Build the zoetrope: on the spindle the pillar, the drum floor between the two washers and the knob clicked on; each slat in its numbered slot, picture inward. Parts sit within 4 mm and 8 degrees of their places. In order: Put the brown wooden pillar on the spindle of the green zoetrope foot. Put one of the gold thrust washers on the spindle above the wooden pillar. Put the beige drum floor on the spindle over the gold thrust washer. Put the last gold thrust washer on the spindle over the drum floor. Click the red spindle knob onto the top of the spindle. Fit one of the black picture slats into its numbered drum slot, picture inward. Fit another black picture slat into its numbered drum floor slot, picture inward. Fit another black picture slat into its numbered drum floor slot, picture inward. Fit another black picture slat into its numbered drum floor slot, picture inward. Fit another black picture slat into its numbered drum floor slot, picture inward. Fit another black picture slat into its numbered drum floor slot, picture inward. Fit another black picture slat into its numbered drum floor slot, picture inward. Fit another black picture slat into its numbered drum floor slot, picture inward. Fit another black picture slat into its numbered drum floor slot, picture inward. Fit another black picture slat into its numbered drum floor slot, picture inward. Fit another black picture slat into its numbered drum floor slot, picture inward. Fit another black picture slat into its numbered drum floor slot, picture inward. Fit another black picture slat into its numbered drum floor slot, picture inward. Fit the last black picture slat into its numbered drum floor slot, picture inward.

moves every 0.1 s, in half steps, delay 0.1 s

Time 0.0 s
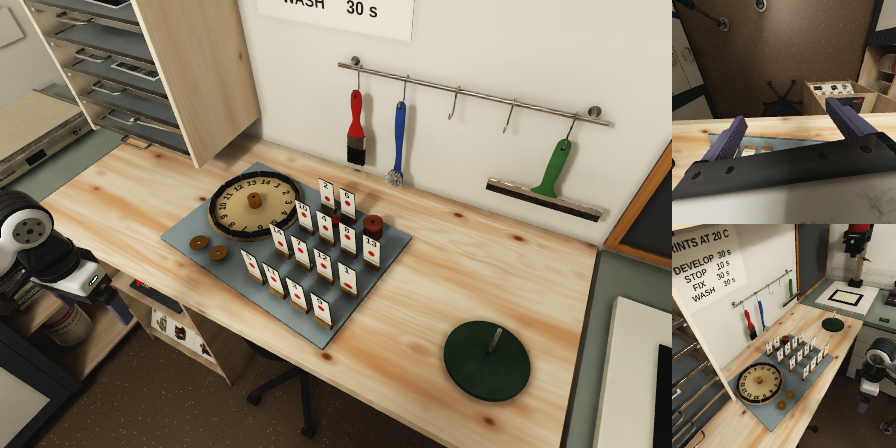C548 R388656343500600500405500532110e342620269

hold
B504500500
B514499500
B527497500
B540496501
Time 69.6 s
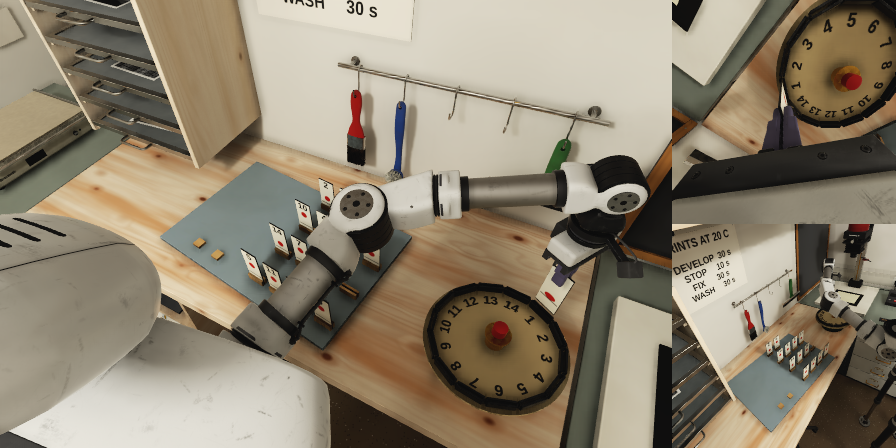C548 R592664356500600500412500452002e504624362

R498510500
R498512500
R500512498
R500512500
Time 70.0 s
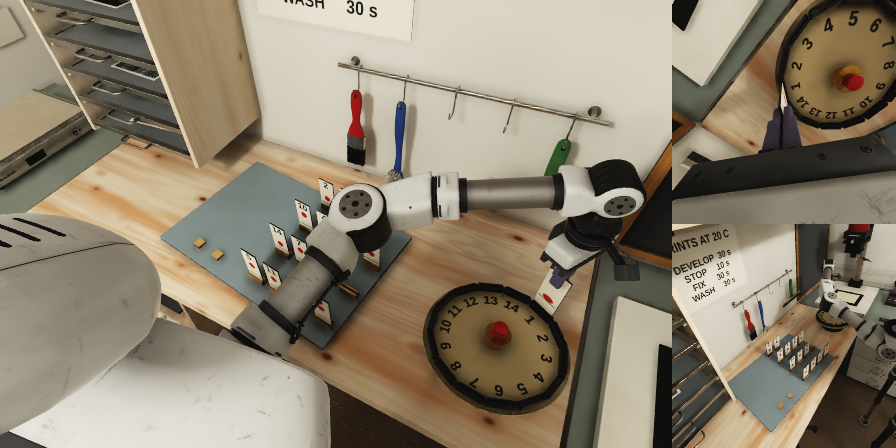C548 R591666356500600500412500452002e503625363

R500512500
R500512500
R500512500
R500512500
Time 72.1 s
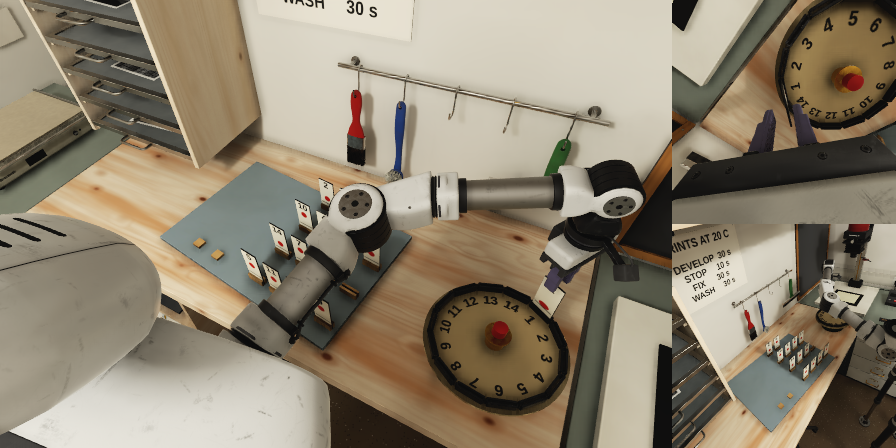C548 R591662357500600500412500452026e502622363

R438462559500498500500
R414484581500494500500
R403500589500492500500
R399510590500488502500
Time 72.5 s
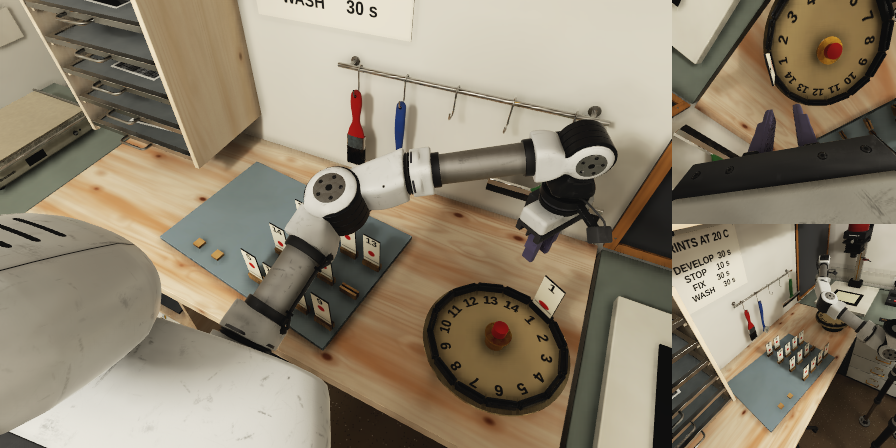C548 R576655371500600500414500449026e486619373

R399514590500486502500
R399518590500484500500
R399520590500484500500
R399518588500482502500
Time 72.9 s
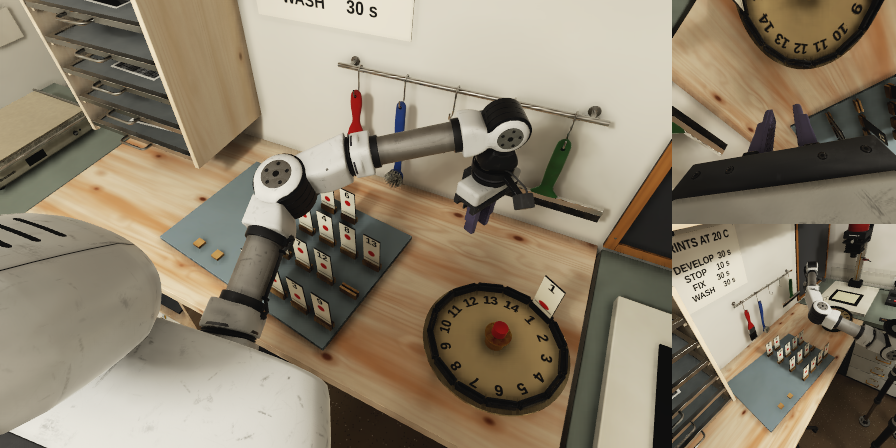C548 R554658390501600500420501440026e464621381

R399518588498482502500
R399518588498484500500
R399518588500484500500
R399518586500482500500
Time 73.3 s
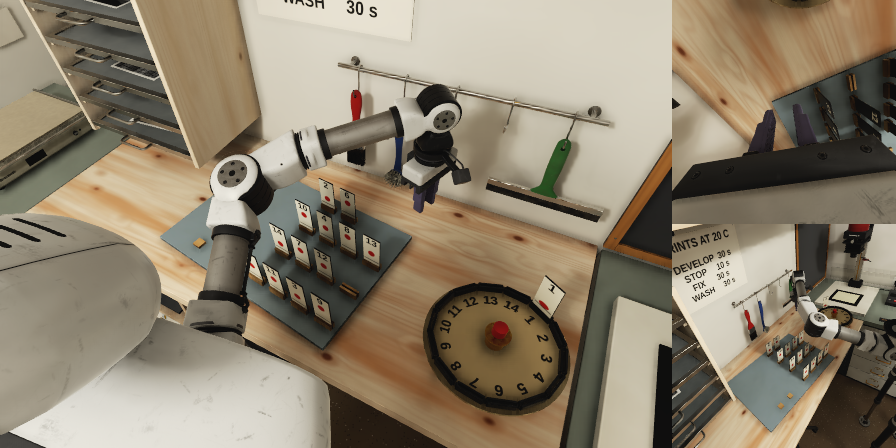C548 R535662407500600500427500432026e450623383

R399520586500482500500
R397520589500486502500
R397518589500488502500
R399520586502490502500
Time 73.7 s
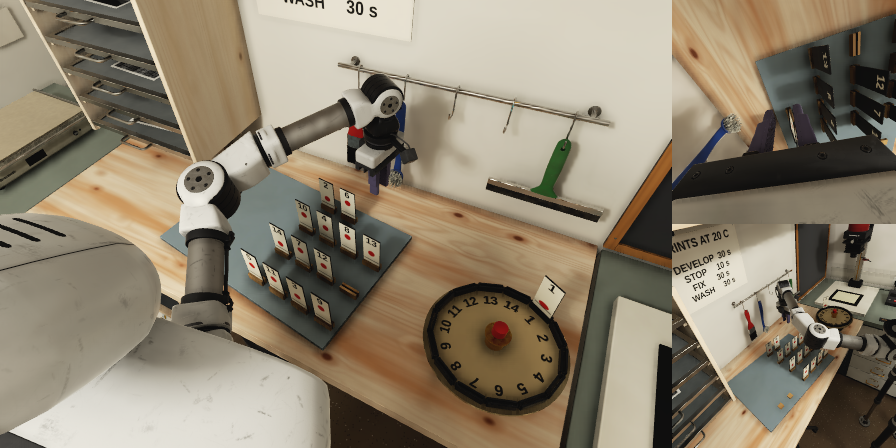C548 R513666427500600499436500423026e436626384

R402520586502494500500
R414522575
R428522563
R450526544
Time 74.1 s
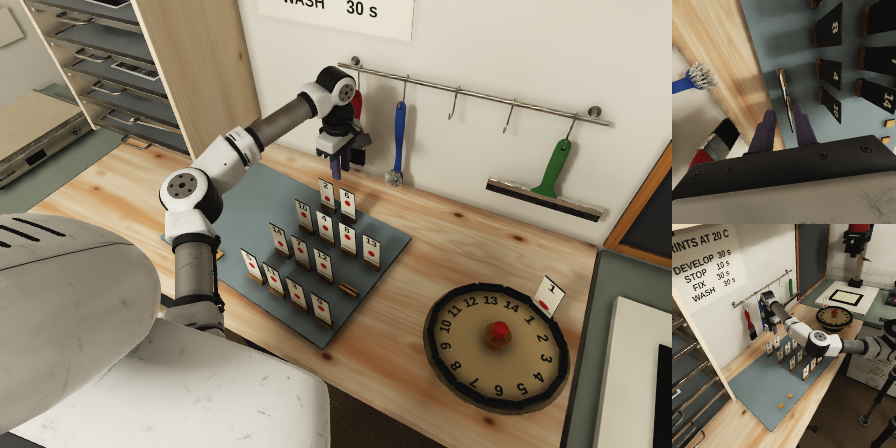C548 R492670445501600500440500420026e428629383

R467528528
R485526514
R495520505
R500512500
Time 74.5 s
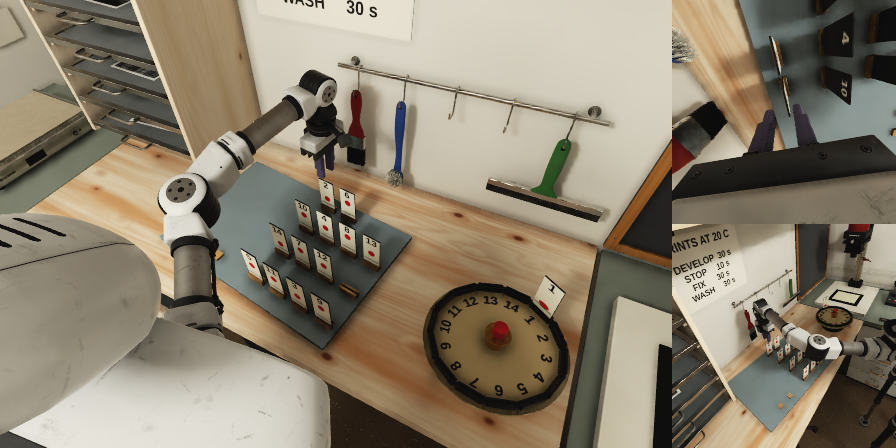C548 R484676452500600500440500420026e426633384

R502506500
hold
hold
hold
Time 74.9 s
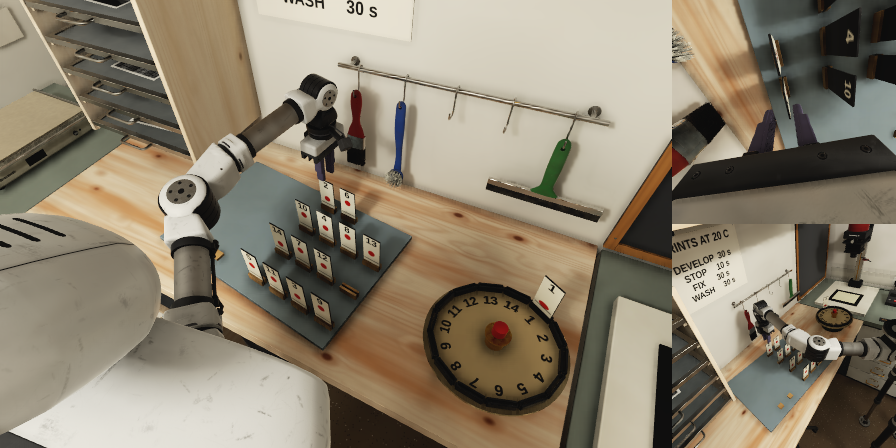C548 R484678452500600500440500420026e426633384

R500512498
R499528496
R500542498
R502546500
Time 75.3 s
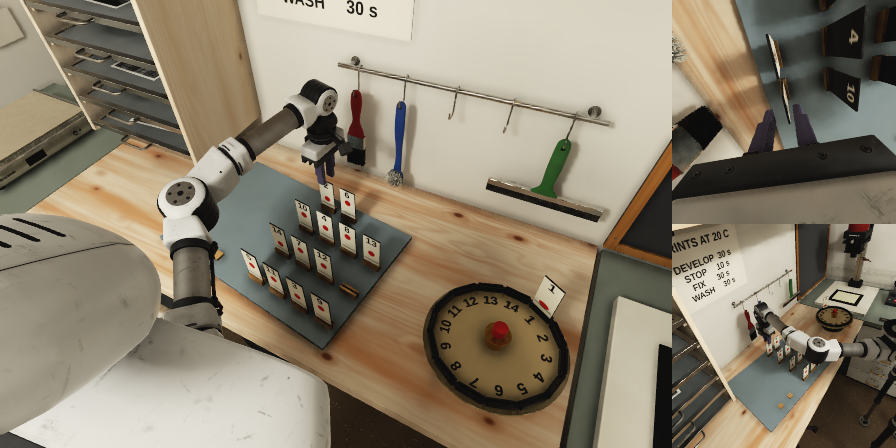C548 R484683451500600500440500420026e425636384

R502534500
R500518498
hold
hold
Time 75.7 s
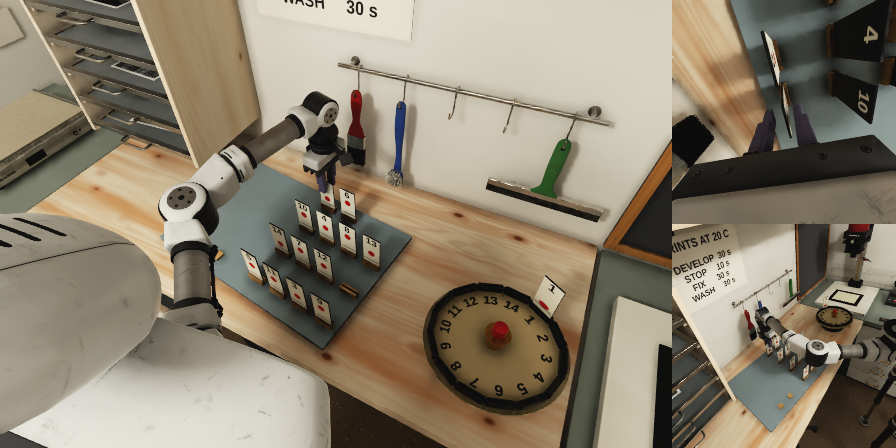C548 R484688451500600500440500420026e424638384

R500500502500498500474
hold
R500500500
hold
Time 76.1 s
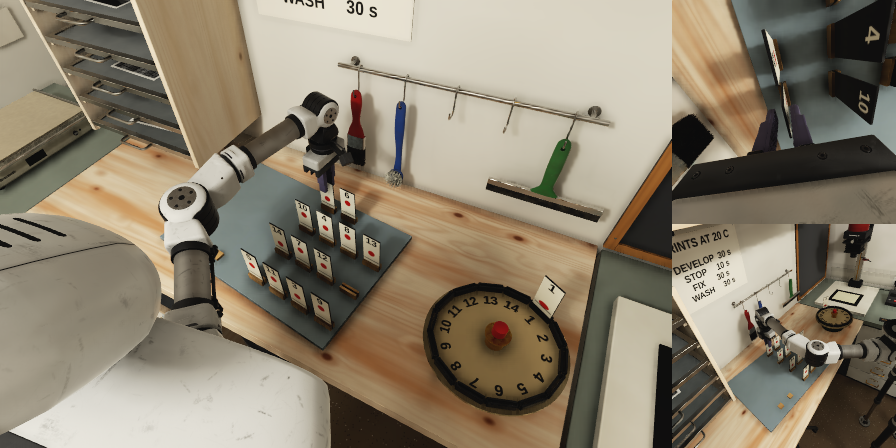C548 R484688451500600500440500420012e424638384

hold
hold
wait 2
R500484500
R500464500
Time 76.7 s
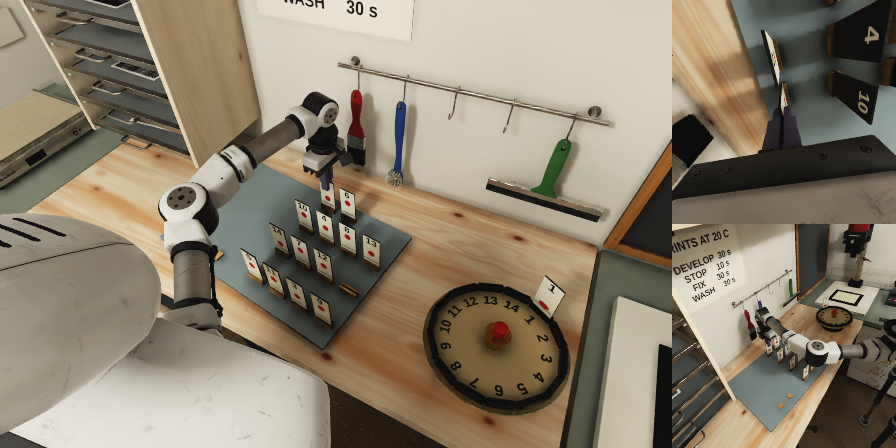C548 R484687451500600500440500420002e424638384

R500434500
R502408500
R505386495
R514376489
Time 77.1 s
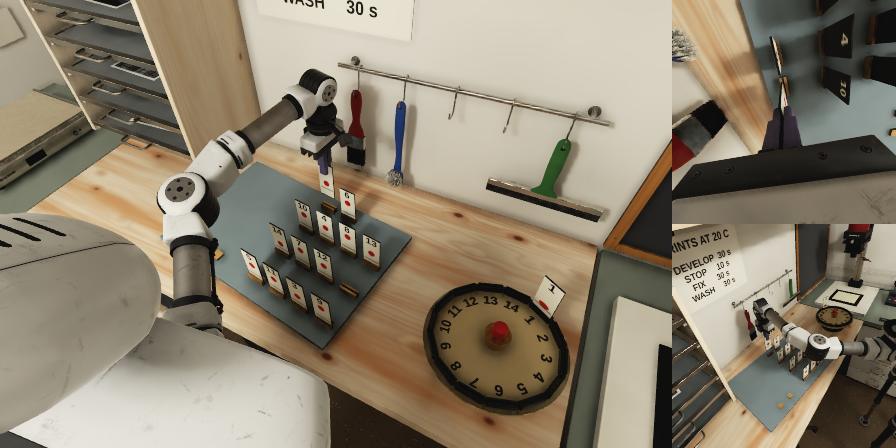C548 R485668451500600500440500420002e428628383

R525378476500504502500
R542388460500508502500
R560412439500510500500
R575440424500514500500
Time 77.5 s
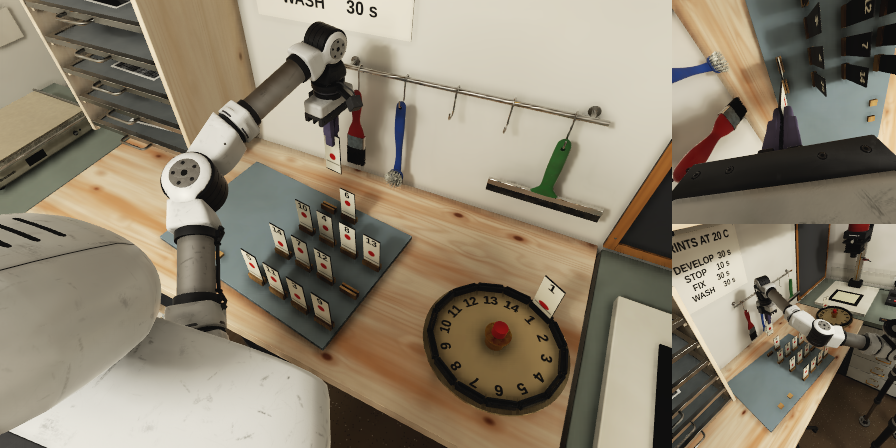C548 R493645442500600501437500423002e435616380

R585468413498520500500
R590490408498524500500e521498501
R589506404498526500500
R587514403498526500500
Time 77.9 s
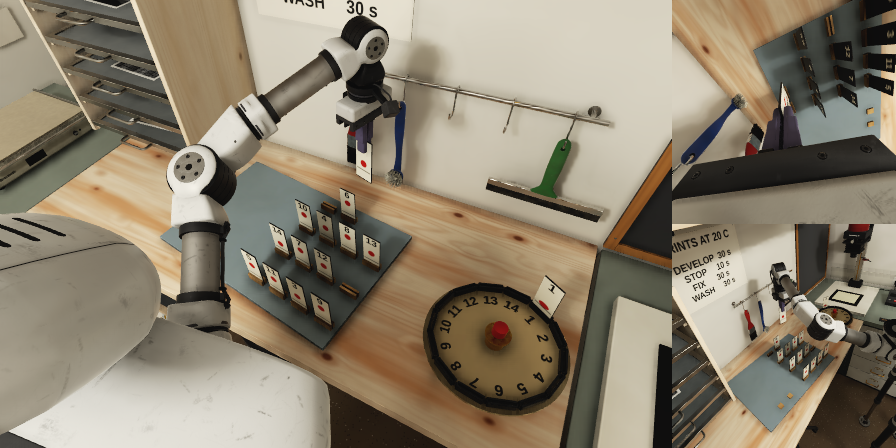C548 R510640425499600500426500433002e438614380

R584516401500526498500
R582518399500528498500
R582520399498528498500
R580520400498526500500
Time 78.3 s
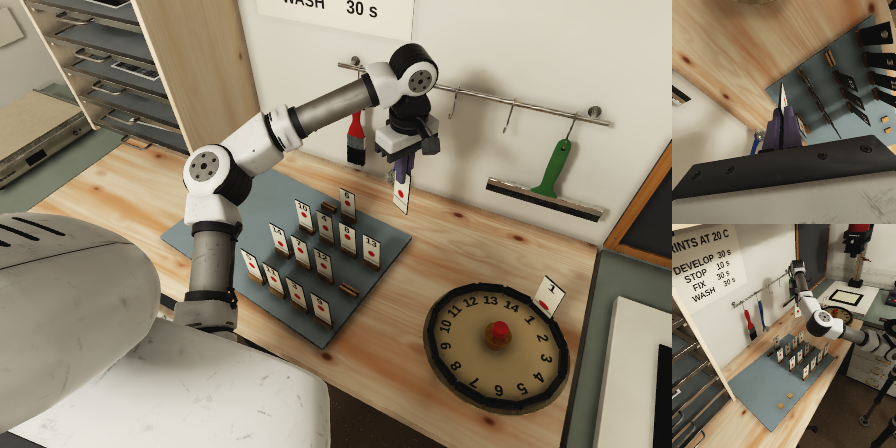C548 R528644403500600501414500449002e444615381

R579520398500526500500
R579518398500528500500
R579518398498528500500
R579518398498526498500
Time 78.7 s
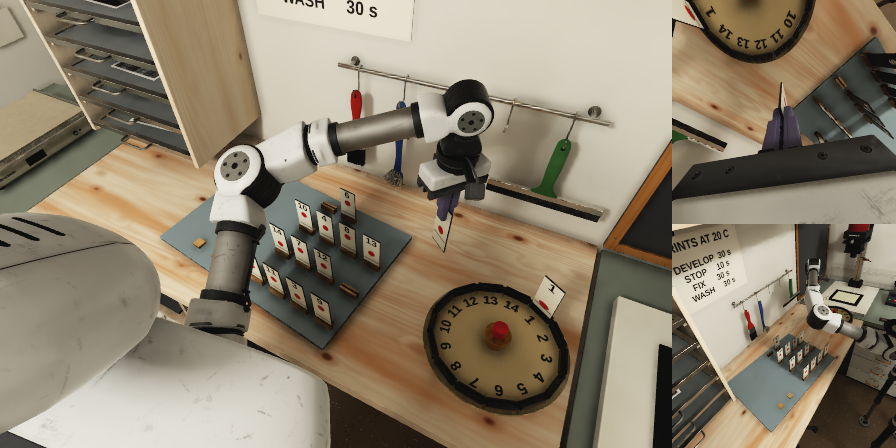C548 R545648381499600501405500468002e457616380

R580520400500526498500
R582518401500524500500
R587518404500520500500
R590518410500518498500
